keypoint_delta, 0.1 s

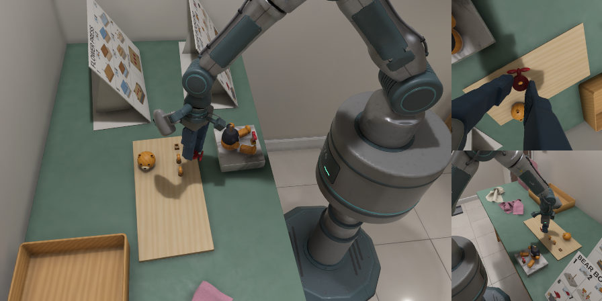R -59 840 681, -12 98 -18, -54 -21 -82, 26. Base. Camera 970, 4 77 64, 100 -5 0

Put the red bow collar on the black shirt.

R532475538501499497515503502 B500500500
